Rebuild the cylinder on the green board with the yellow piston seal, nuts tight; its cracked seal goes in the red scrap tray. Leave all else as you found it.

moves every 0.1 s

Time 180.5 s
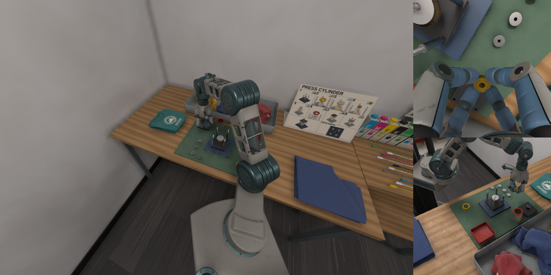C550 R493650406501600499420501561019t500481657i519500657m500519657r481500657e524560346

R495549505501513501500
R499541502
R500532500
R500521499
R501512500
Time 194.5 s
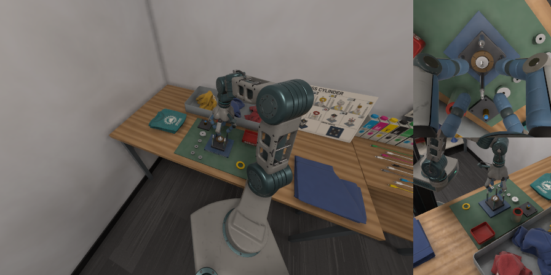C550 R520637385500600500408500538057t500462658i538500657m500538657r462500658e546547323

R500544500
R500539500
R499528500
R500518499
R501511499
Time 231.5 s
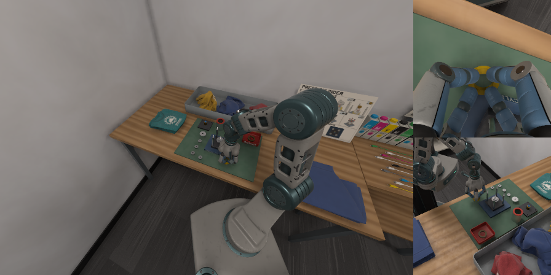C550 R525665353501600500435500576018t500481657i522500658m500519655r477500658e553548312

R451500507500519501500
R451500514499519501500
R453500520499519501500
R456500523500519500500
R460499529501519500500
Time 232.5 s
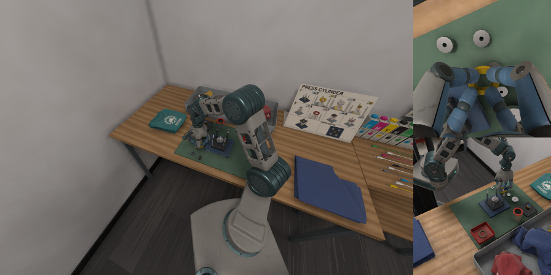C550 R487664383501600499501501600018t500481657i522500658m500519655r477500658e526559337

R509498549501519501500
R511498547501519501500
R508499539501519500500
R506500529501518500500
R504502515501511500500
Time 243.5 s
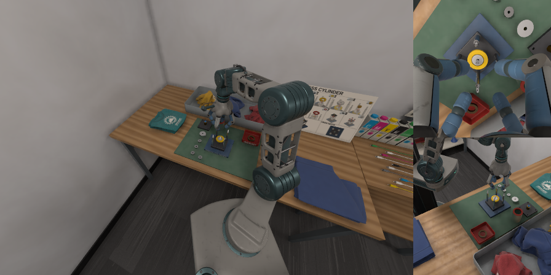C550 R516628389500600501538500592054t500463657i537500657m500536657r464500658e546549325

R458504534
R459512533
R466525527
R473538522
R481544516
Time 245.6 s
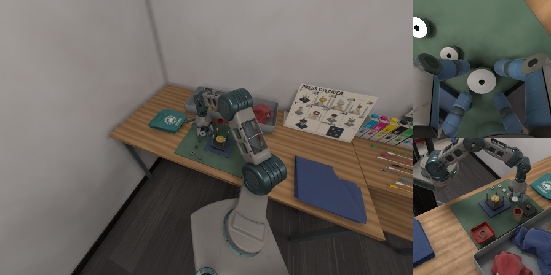C550 R492669408500600500539500592054t500463657i537500657m500536657r464500658e523570352

R500504500
hold
hold
Rt500505500i495500500m500496500r506500500
hold
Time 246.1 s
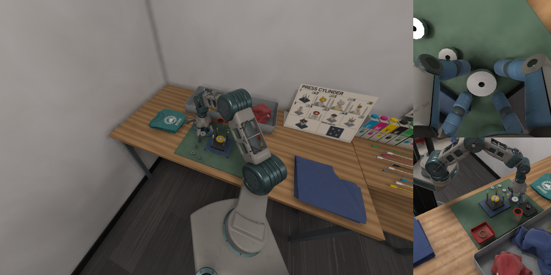C550 R492670408500600500539500592052t500464657i536500657m500536657r465500658e523571352

Rt500505500i495500500m500496500r506500500
Rt500505500i495500500m500496500r506500500
Rt500505500i495500500m500496500r506500500
Rt500505500i495500500m500496500r506500500
Rt500505500i495500500m500496500r503500499
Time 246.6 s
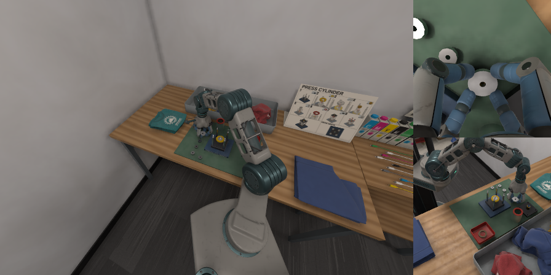C550 R492670408500600500539500592038t500472658i529500658m500529657r473500658e523571352

Rt500500499i500500499m500496500r501500499
Rt500503499i497500499m500498499r505500498
Rt500506497i491500496m500493497r511500496
Rt500511496i484500494m500488494r517500493
Rt500511496i483500493m500485494r518500493
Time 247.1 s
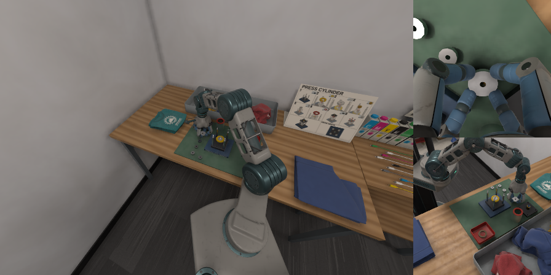C550 R492670408500600500539500592035t500474657i528500657m500527657r474500658e523571352

R500499500
R500495500
R500489500
R500480499
R500471499
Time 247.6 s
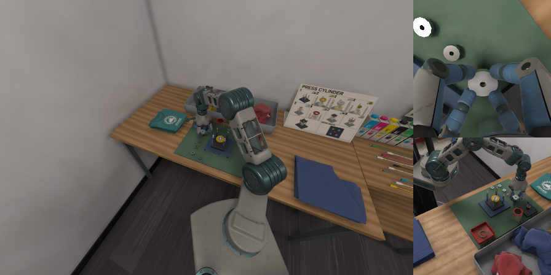C550 R492664407500600500539500592034t500474657i528500657m500527657r475500658e524569351

R502461498
R505455496
R509452493
R512452491
R515454488
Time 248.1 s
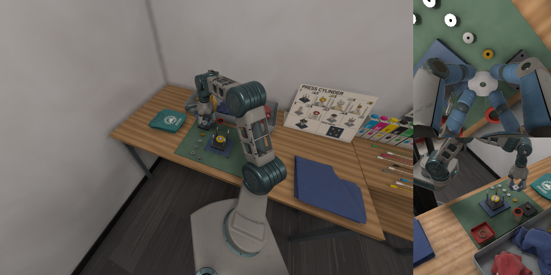C550 R496639404500600500539500592034t500474657i528500657m500527657r475500658e529559343

R519459484
R528474477e526486475
R536489471
R538498469
R533500472
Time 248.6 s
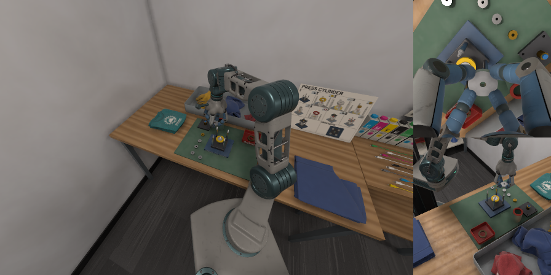C550 R512630391500600501539499592034t500474657i528500657m500527657r475500658e543551329

R526501478
R520501484
R511500491
hold
hold
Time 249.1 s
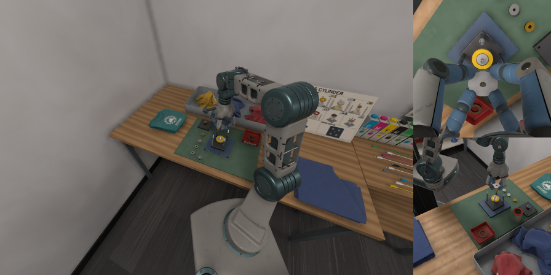C550 R519630385500600500539500592034t500474657i528500657m500527657r475500658e549548321

hold
R501513500
R501527500
R501535500
R500535500
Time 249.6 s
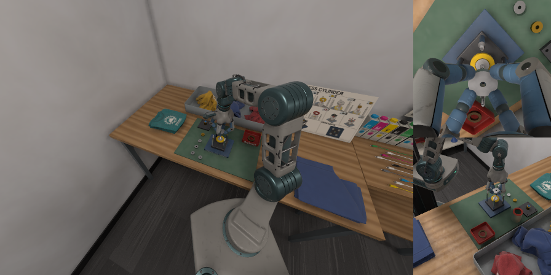C550 R520642385500600500539500592034t500474657i528500657m500527657r475500658e548549324

R500528499
R500520499
R500512500
R501508500
R500505500
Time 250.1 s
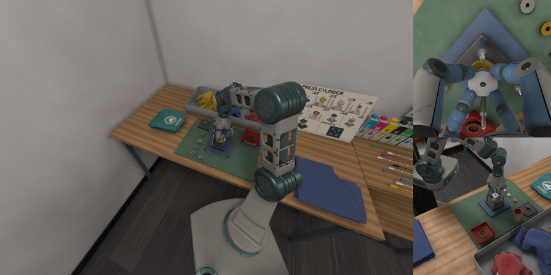C550 R520650385500600500539500592034t500474657i528500657m500527657r475500658e547551327

R500504500
R500503500
hold
hold
hold
R500503500
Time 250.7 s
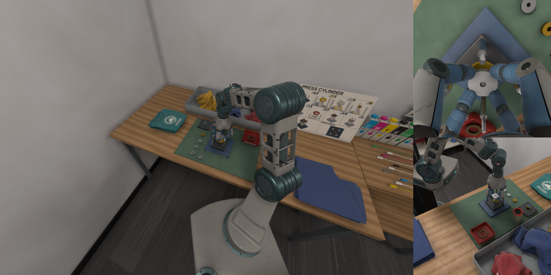C550 R520652385500600500539500592034t500474657i528500657m500527657r475500658e547551328

R500506500
R500507500
R500506500
R500505500
R500504500
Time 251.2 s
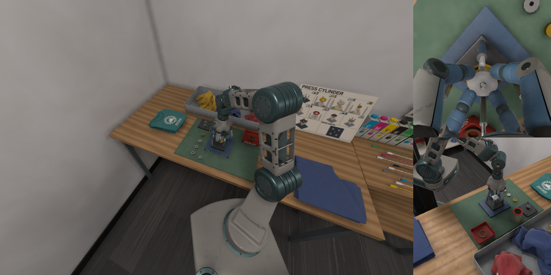C550 R520655385500600500539500592034t500474657i528500657m500527657r475500658e546552329

hold
R500501500
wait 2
Rt500508497i488499495m501489495r513499494
Rt500503499i496500498m500496498r504500498
Rt500499500i501500500m500501500r499500500
Rt500497500i503500500m500503500r497500500
Rt500495500i505500500m500505500r495500500
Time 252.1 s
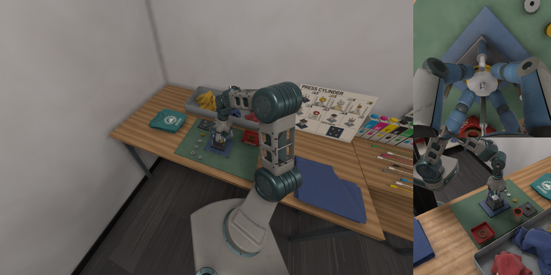C550 R520655385500600500539500592038t500472658i530500657m500529657r473500658e546552329

Rt500491500i509500500m500509500r489500500
Ri506500500m500506500r489500499
Rt500496500i503500500r494500500
Rr499500500
Ri499500500
hold
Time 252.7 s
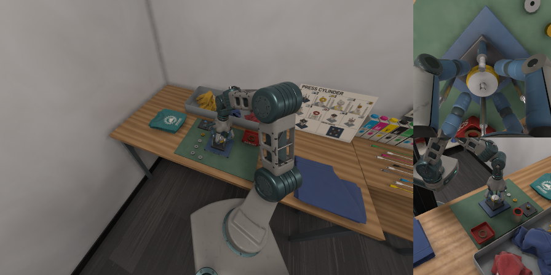C550 R520655385500600500539500592054t500464658i536500657m500536657r464500658e546552329

Rr501500500
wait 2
R500496500500494500500
R500490500500488500500
R500483500500486500500
R500476500500486500500
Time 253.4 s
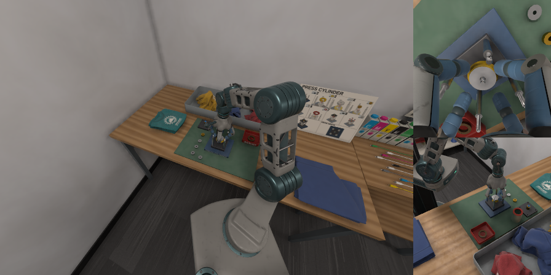C550 R520650385500600500524500597054t500464658i536500657m500536657r464500658e547551328

R500466500500486500500
R499457500500486500500
R495453504500486500500
R488456509499486499500
R476474520499486499500
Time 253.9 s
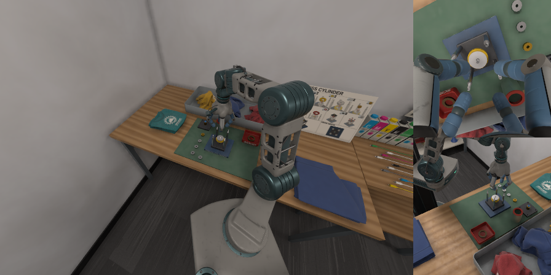C550 R516628388500600500497500600053t500464658i536500657m500536657r464500658e548548323

R464495529500486500500e475514531
R459508533500486500500
R460514532500486500500
R467526527500487500500
R475539520501486500500
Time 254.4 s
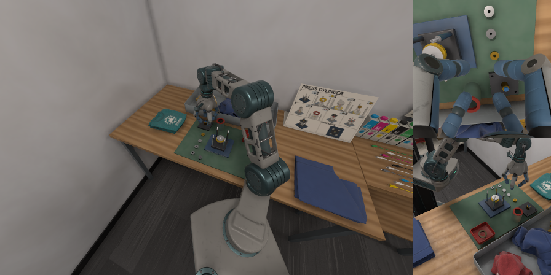C550 R498636403500600499472501596054t500464658i536500657m500536657r464500658e533557340

R483545514501486500500
R487544510501486500500
R490536508501486500500
R493526506501487500500
R497514503
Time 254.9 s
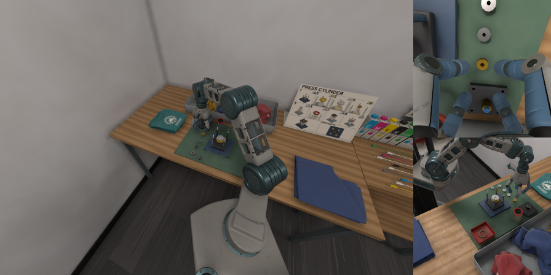C550 R492654408501600500449501586054t500464658i536500657m500536657r464500658e526565348

R499505501501498501500
hold
R501500499500500500500
R500500500
hold
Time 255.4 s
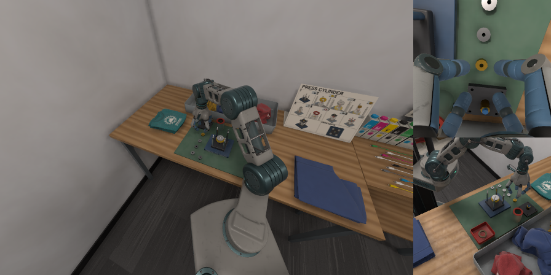C550 R492654408500600500449500586054t500464658i536500657m500536657r464500658e526566348

R500500500
R500507500
R501519500
R501529500e500513506
R500532500
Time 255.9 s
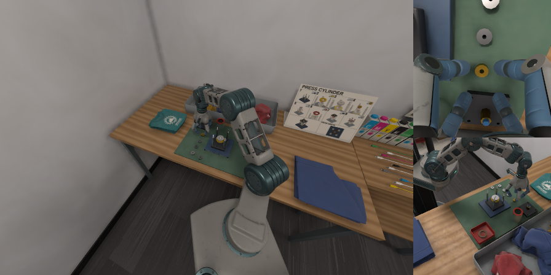C550 R492664408501600500449500586054t500464658i536500657m500536657r464500658e525569350

R500527499
R499519499
R500512500
R501509500
R500506500
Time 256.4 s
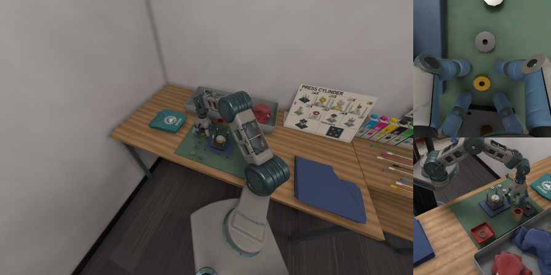C550 R492672408500600500449500586054t500464658i536500657m500536657r464500658e524573352

hold
hold
hold
Rt500505500i495500500m500496501r506500500
hold
Rt500505500i495500500m500496500r506500500
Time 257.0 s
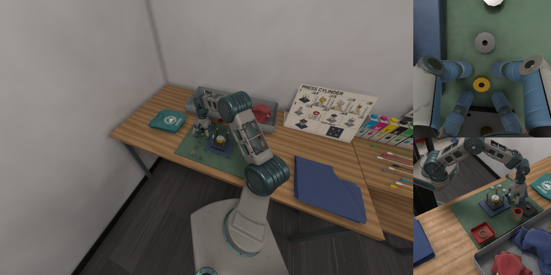C550 R492672408500600500449500586046t500468658i532500657m500533658r469500658e524573352

Rt500505500i495500500m500495500r506500500
Rt500505500i495500500m500494500r506500500
Rt500505500i495500500r506500500
Rt500505500i495500500m500495500r506500500
Rt500505500i495500500m500495500r506500500
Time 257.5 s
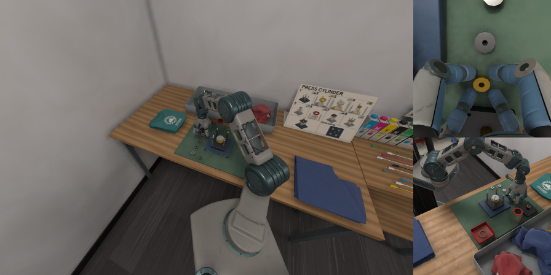C550 R492672408500600500449500586032t500475658i525500657m500526658r477500658e524573352

Rt500505500i495500500m500495500r506500500
Rt500505500i495500500m500495500r506500500
Rt500505500i495500500m500495500r506500500
Rt500505500i495500500m500495500r501500500
Rt500500499i500500499m500495500
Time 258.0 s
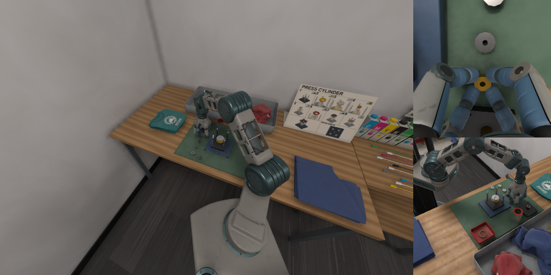C550 R492672408500600500449500586020t500481659i521500658m500520658r481500659e524573352

Rt500503499i497500499m500498499r505500498
Rt500507497i490500496m500492496r512500495
Rt500512495i483500492m500486492r518500491
Rt500510495i485500493m500487493r516500492
hold
